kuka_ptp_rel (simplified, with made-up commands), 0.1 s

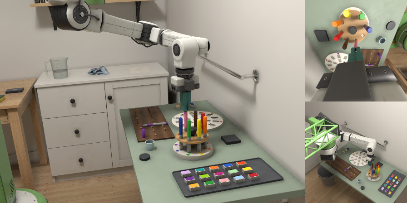R joints -37 74 99 106 -73 -86 10, 718 -132 928, 0 0 -100, -98 -17 0, 4. Torso joints 487. Base. Camera 402 -1222 1334, 16 93 -32, 98 -19 -5

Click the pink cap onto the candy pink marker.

GRIP(0.0)
